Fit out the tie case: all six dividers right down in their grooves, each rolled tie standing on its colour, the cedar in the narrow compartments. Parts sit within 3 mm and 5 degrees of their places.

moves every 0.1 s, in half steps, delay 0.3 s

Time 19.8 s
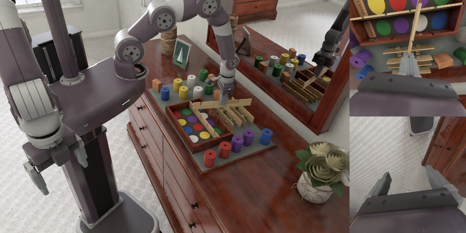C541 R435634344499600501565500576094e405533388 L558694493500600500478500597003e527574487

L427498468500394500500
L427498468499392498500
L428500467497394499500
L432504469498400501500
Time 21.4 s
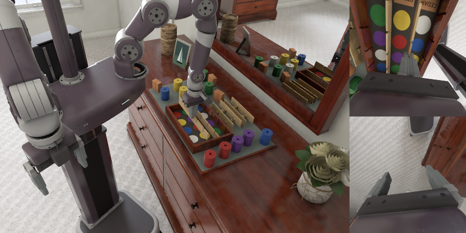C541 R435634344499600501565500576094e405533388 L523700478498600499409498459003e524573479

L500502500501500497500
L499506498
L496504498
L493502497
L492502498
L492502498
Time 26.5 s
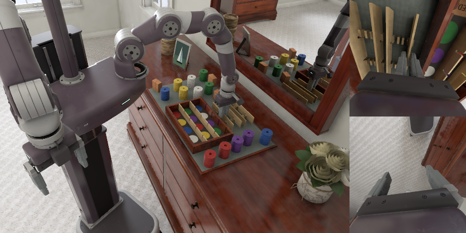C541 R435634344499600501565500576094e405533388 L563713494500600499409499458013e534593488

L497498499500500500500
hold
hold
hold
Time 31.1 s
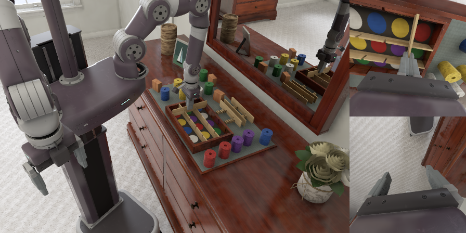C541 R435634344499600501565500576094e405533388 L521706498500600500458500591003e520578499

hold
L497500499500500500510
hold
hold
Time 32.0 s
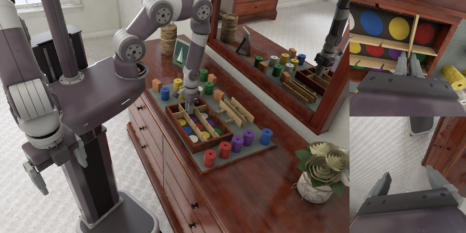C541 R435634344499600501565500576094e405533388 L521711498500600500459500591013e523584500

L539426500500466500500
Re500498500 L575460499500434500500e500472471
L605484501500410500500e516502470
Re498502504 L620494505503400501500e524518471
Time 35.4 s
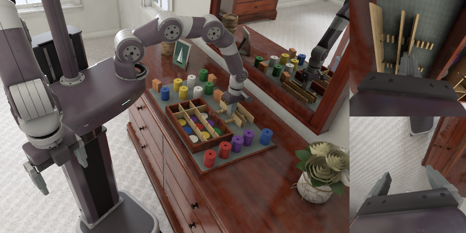C541 R435634344499600501565500576094e405533389 L574713499500600500409500459003e534600490

L441432482501552502500
L409466470501588502500
L390490464498608501500
L385496460498612501500
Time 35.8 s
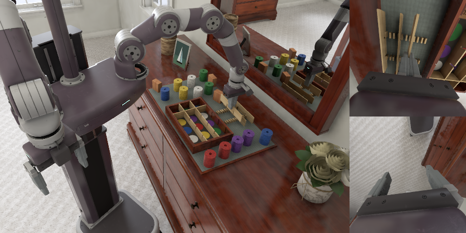C541 R435634344499600501565500576094e405533389 L572701498501600500407501464003e531587489

L382498460498612501500
L383500461501610502500
L397502467501602502500
L417506475501586502500
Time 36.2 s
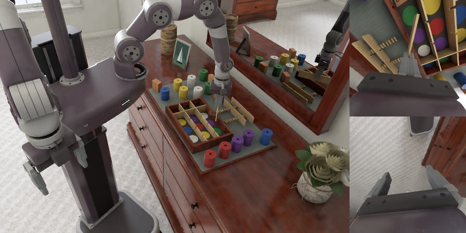C541 R435634344499600501565500576094e405533389 L552697492501600499405501532003e524575486

L444516483501554502500
L466522489501524502500
L485516496
hold
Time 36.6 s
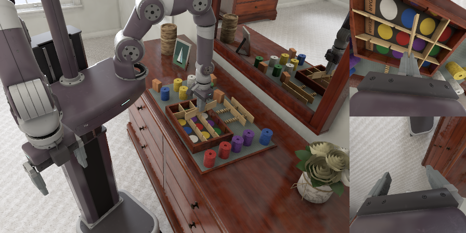C541 R435634344499600501565500576094e405533389 L531697485500600500449501586003e519571483

hold
hold
hold
Re500498500 L500502500e492506498
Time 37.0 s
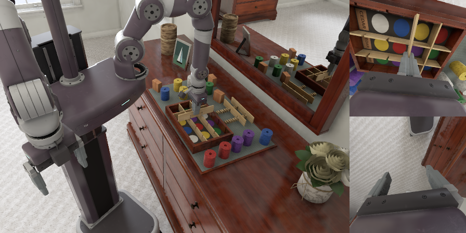C541 R435634344499600501565500576094e405533389 L527700484499600500459500591003e520574483

L500506500
L497504502
L496502505
L495502506
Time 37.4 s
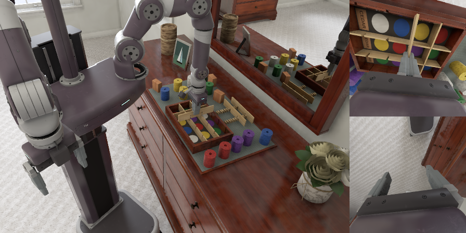C541 R435634344499600501565500576094e405533389 L527701484500600500458500591003e519574483

L495502506
Re500498500 L495502503e494504502
L497506502
hold
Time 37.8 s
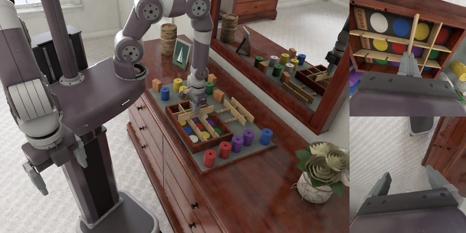C541 R435634344499600501565500576094e405533389 L527701484500600500458500591003e519575483

hold
hold
L497492502
L496484501
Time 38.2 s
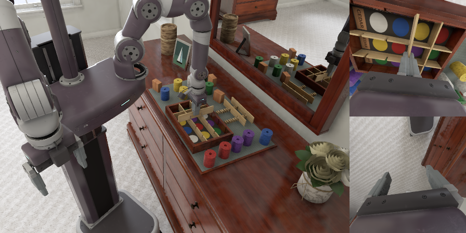C541 R434634344499600501565500576094e405533388 L527702484500600500458500591003e518576483

hold
L497496499
hold
L499500498
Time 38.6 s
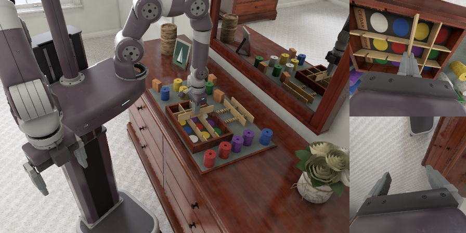C541 R435634344499600501565500576094e405533388 L527701485500600500458500591003e517574483

hold
hold
hold
L497502499
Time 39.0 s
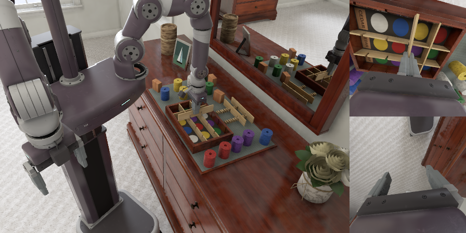C541 R435634344499600501565500576094e405533388 L527700484500600500458500591003e518574483

L497506499
L499506498
L501502494
L503502493
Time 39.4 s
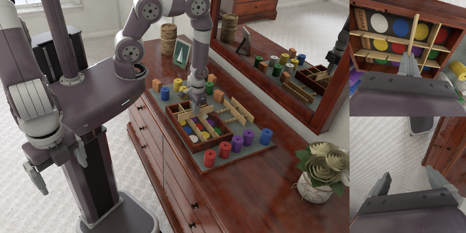C541 R435634344499600501565500576094e405533388 L527701484499600500458500591003e518574483

L503502493
L501502494
L501504497
L501506497
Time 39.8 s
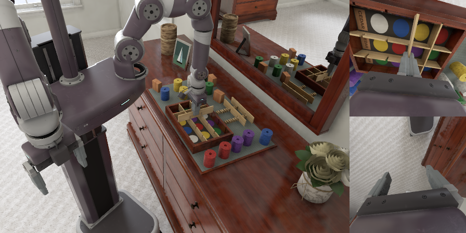C541 R435634344499600501565500576094e405533388 L527701484499600500458500591003e519575483

hold
hold
hold
L499492496
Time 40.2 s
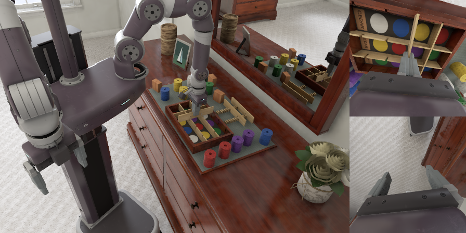C541 R435634344499600501565500576094e405533388 L527702484499600500458500591003e520575483

L501482497
hold
L500494500
L498502501
hold
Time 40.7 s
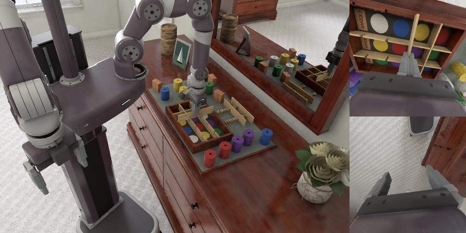C541 R435634344499600501565500576094e405533388 L527701484499600500458500591003e519574483

hold
hold
hold
L497502499
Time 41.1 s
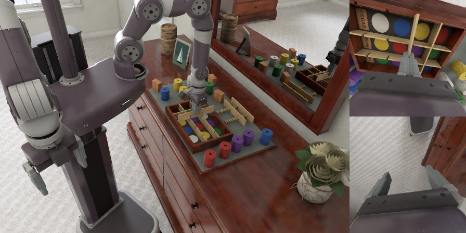C541 R435634344499600501565500576094e405533388 L527700484500600500458500591003e519574483

L497506499
L497504502
Re500498500 L496502505e491504504
L495502506
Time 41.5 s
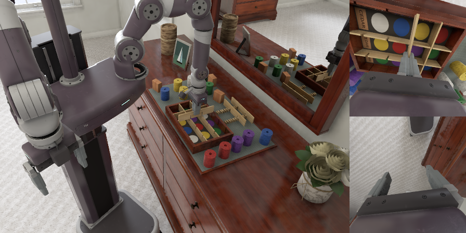C541 R435634344499600501565500576094e405533388 L527701484500600500458500591003e519574483

L495502506
L495504503
L497506502
hold
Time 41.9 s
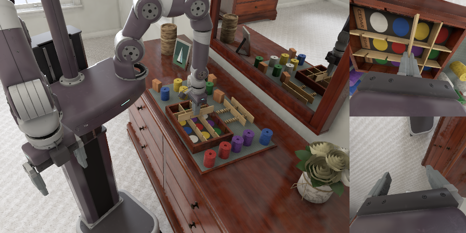C541 R435634343499600501565500576094e405533388 L527701484500600500458500591003e518575483

hold
hold
hold
Re500498500 L497514502e498514501
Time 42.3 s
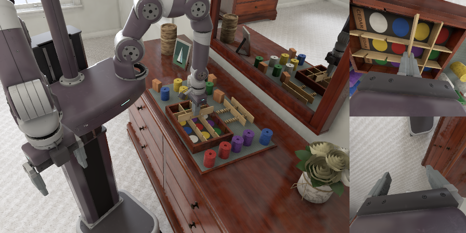C541 R435634344499600501565500576094e405533388 L527702484499600500458500591003e518576483

Re500496500 L497526502e500528500
Re502496499 L497536499e502536499
Re502496499 L497536499e502538499
L497528499e500530500
L497516499
